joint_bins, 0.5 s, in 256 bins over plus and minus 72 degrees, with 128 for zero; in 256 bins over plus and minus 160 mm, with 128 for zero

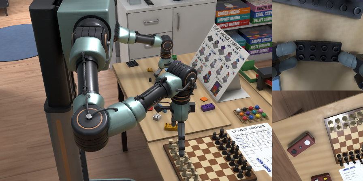R joints -3 72 133 74 -100 -49, 350 -359 325, 0 0 -100, 0 100 0, 126, tips 0 -75 146, 12 74 147, -12 74 147. L joints -6 39 77 40 -74 19, 369 503 25, 0 0 -100, -89 -46 0, 54, tips 0 36 133, 12 -35 135, -12 -35 135. Torso joints 767. Base. Camera 232 -1289 1107, -2 84 -54, 100 0 -3

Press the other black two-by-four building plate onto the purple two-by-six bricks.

128 128 128 128 128 128 255 128 128 128 128 128 128 128 128 128 129 127 126 127 129 127 88 128 124 125 128 133 125 128 133 125 128 128 128 128
